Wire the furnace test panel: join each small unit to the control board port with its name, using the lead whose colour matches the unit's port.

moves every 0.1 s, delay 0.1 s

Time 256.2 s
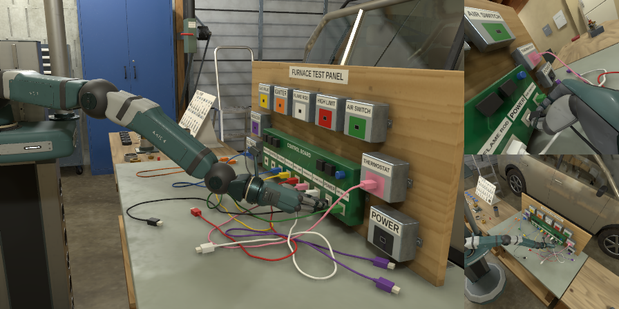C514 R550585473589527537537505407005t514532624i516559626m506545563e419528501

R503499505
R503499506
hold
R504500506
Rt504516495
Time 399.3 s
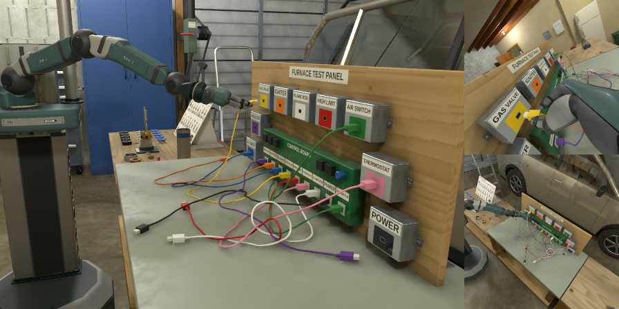C514 R511539569590531532532506405004t515533624i515560626m507545563e376493606

R502505500500500499500
R504512501501500498500
R507518502502500497500
R508518502502500496500
R509513502
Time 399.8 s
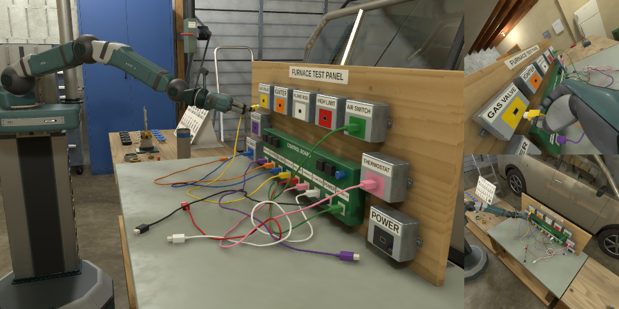C514 R514545570591526533532507406004t515533624i515560626m507545563e378500606

R510506503
R509502503500499499500
R507500503
R504498501
R500496500
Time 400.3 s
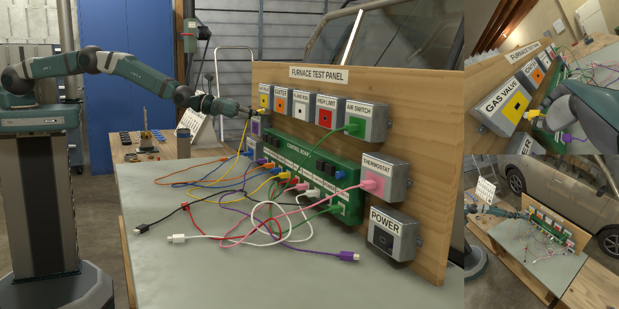C514 R518547571591525534533507406004t515533624i515560626m507545563e380507606

R499494499
R499493499
R499494500
R499494500
hold
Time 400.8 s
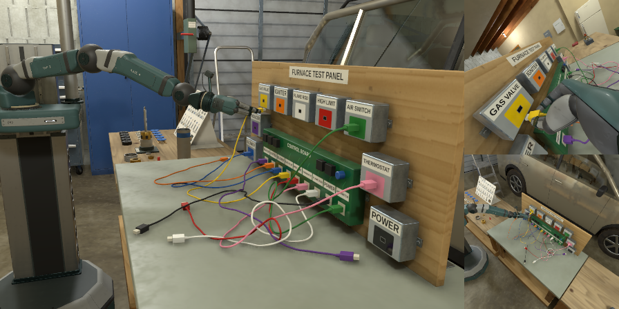C514 R518544571591525534533507406004t514533624i515561626m507545563e380505606

hold
R498499500
R496499499
R492499497501501500500
R488497497
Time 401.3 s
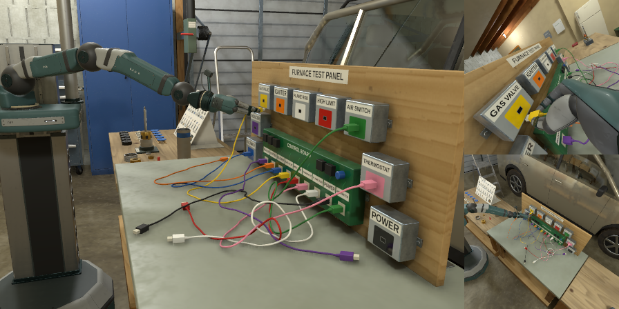C514 R516544570591525533532507406004t514533624i515561626m507545563e379503606

R487492497500501500500
R490488498
R494488499
R497491499
R498495499
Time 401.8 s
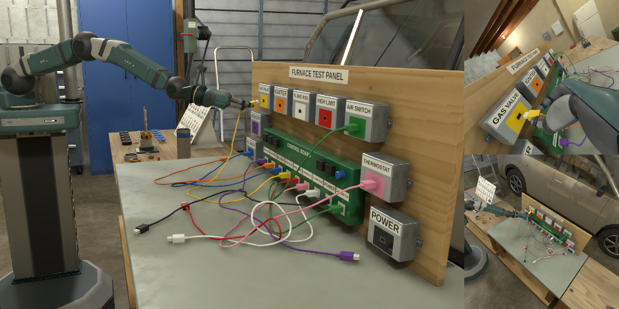C514 R512539569591525532531507405004t515533624i515561626m507545563e376495606

R499496500
hold
hold
R500499500
hold
hold
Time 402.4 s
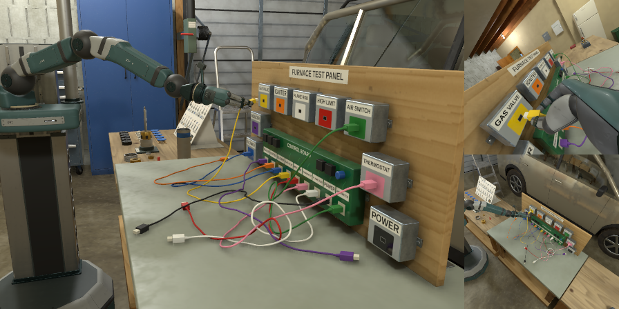C514 R512538569591525532531507405004t515533624i515561626m507545563e376494606

hold
R502501500500500502500
R505503501501500503500
R508503502501499503500
R509502502501499503500
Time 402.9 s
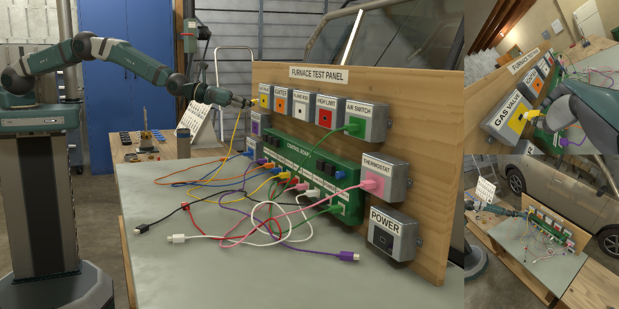C514 R513539569590527533532509406004t515533624i515561626m507545563e376495606

R507502501
R504500501
R503500501
R503499501
R503500501
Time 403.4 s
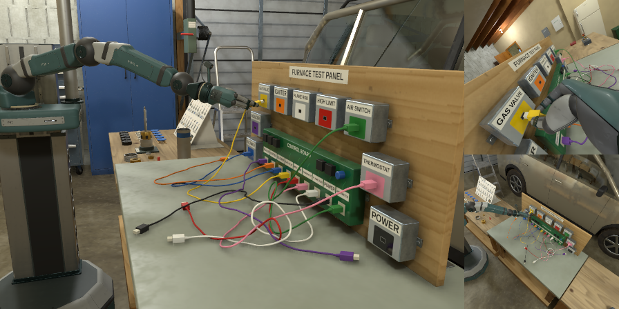C514 R516539570590529534532510406004t515533624i515561626m507545563e378501606

R503500501
hold
hold
R501500500
hold
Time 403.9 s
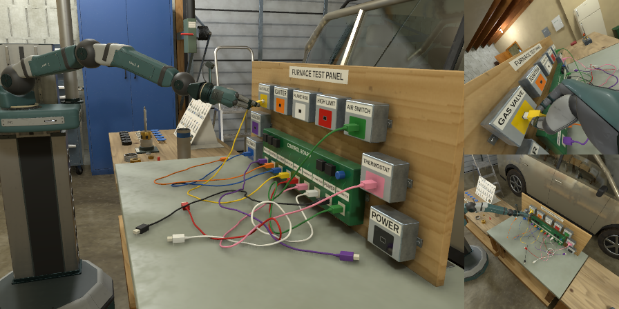C514 R517539570589529534532510406004t514533624i515560626m507545563e379502606

hold
hold
hold
R502500500
hold
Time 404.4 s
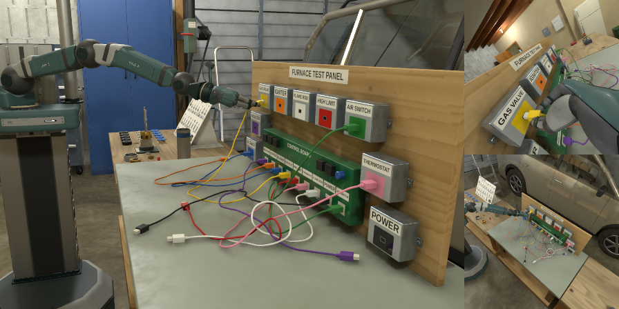C514 R517539570589529534532510406004t514533624i515560626m507545563e379502606

R502499500500500500500
R502497501t505519494m500500499
R502496501
R502495501
R502495501
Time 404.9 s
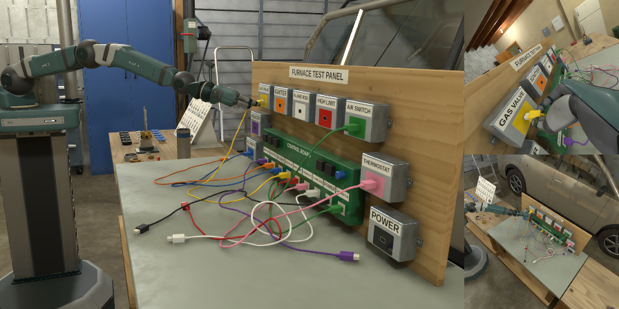C514 R517538570589529534532510406004t513533624i515560626m507545562e379502606

R503495501
R503497502
R503498503
R503499503t507519494
R502499504
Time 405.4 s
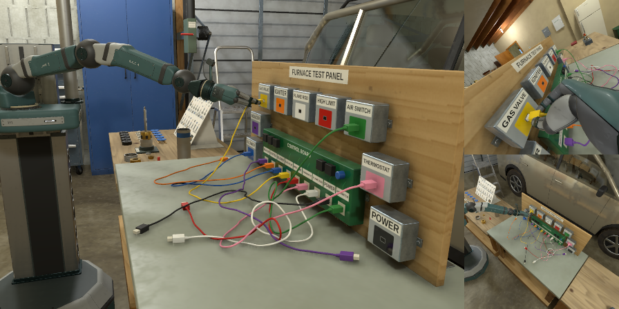C514 R518537571589529534533510406004t513534624i515561626m507545562e379502606

R501499505500499500500
R501499505
R501499505
R502499506
R503499506
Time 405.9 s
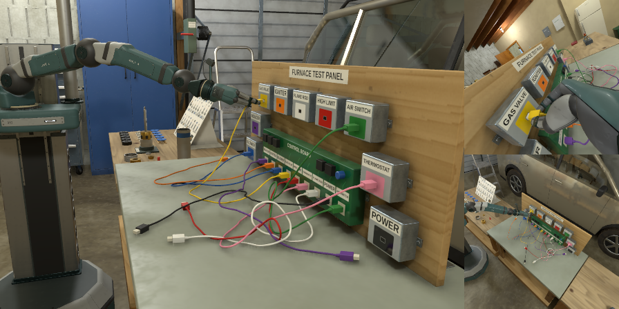C514 R517538571589530534533510406004t514534624i515561626m507545562e379501607

R503499506
hold
R503499506
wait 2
R502497509t507528488i506470486m500500501
R501496511t509541477i509459475
R502496511500499499500i510458474
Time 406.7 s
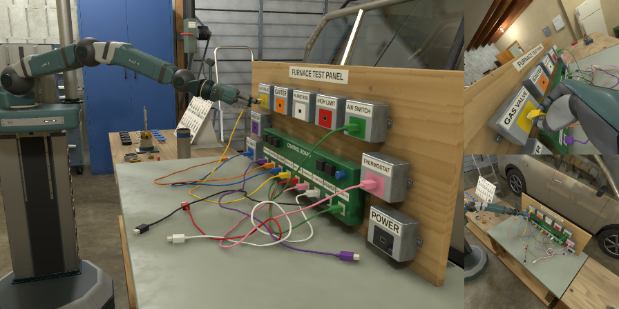C514 R517537572589530535533510406003t515535624i515561626m507545563e378500607

Rt508541476
R503498511500499500500
R504498512t508540477m500500499
R505498512
R506499513
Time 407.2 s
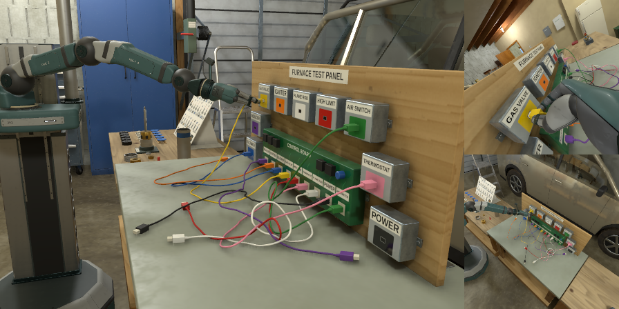C514 R517537573589530535533510406002t515537623i515563626m507545563e378500607

R507499514500498499500t508538478
R508499515
R509499514t506538477
R510500514
R510500515500498500500
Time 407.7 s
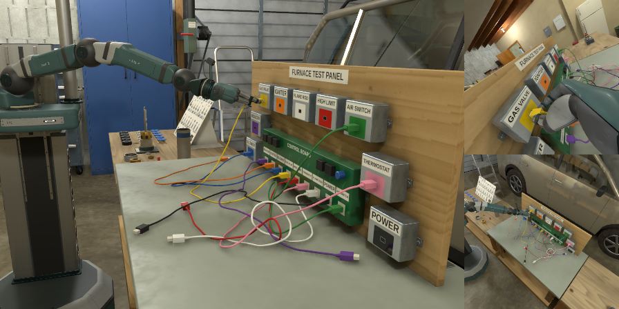C514 R518537573589529535534510406001t513539623i515565626m507545562e379501608

R508501515
R506502511
R507502509500499500500
R507500509
R508499510
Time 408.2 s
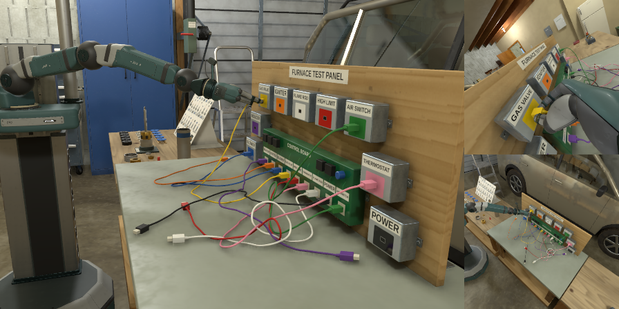C514 R519537574589529536534510407000t513541622i515567626m507545562e380503608

R507499512
R507500514
R507501514
R507502514
R505502510
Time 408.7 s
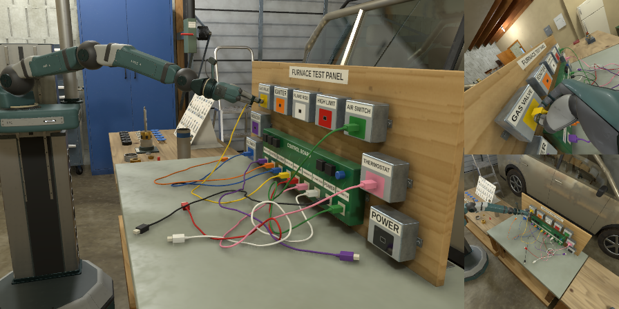C514 R519537574589529536534510407000t513541622i515567626m507545562e380503608

R503501507
R501500504500500500500
R499499502
R499499503
R499499503
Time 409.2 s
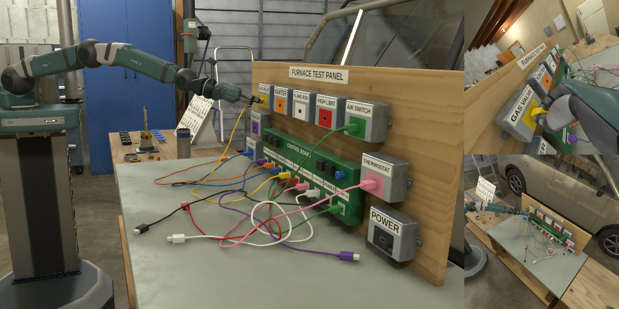C514 R519537574589529535534510406000t514541622i515567626m507545562e379501608

R499499502500500500500
hold
Rt507534481i510455476
Rt505524488i507462483m500500502
Rt503503498i503483495m500499507
R496496502t502488501i501500499m499500507
R492491502t501487502i500504500m499499509
